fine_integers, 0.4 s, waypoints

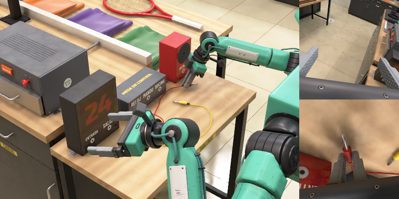R 670 -232 877, 27 32 -91, -75 66 1, 13. L 407 513 1260, 92 27 -29, 31 -95 9, 110. Base. Camera -249 1131 2040, 51 -62 -60, -78 -62 -2
66991,-23205,87689,-11328,24928,2599,1270,40732,51308,125999,-23940,-4603,-17939,11000,0,0,0

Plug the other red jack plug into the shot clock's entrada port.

67069,-23146,88933,-11315,24909,2605,41,40714,51322,125999,-23926,-4597,-17954,11000,0,-2,-2
